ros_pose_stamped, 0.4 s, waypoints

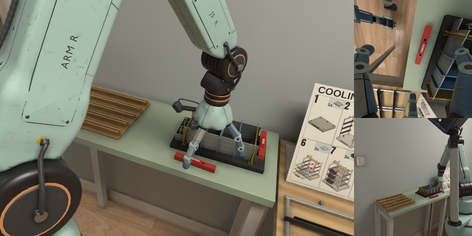R 337 -193 75, 1 0 -100, 94 -35 1, 142, tips 0 -91 141, 79 45 141, -79 45 141. Base. Camera -199 -252 528, 79 22 -57, 32 -94 8
pose: {position: {x: 0.3365, y: -0.1927, z: 0.0750}, orientation: {x: 0.822, y: 0.570, z: 0.002, w: 0.003}}
gripper: {position: 0.1421}
thumb: {thumb_x: 0.0000, thumb_y: -0.0908, thumb_z: 0.1413}
index: {index_x: 0.0786, index_y: 0.0455, index_z: 0.1415}
middle: {middle_x: -0.0785, middle_y: 0.0452, middle_z: 0.1414}
base: {forward: 0.0000, left: 0.0000, turn_left: 0.000}

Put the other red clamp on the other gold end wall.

pose: {position: {x: 0.3238, y: -0.1650, z: 0.0450}, orientation: {x: 0.737, y: 0.676, z: -0.001, w: 0.002}}
thumb: {thumb_x: 0.0000, thumb_y: -0.0901, thumb_z: 0.1420}
index: {index_x: 0.0788, index_y: 0.0450, index_z: 0.1419}
middle: {middle_x: -0.0786, middle_y: 0.0451, middle_z: 0.1413}
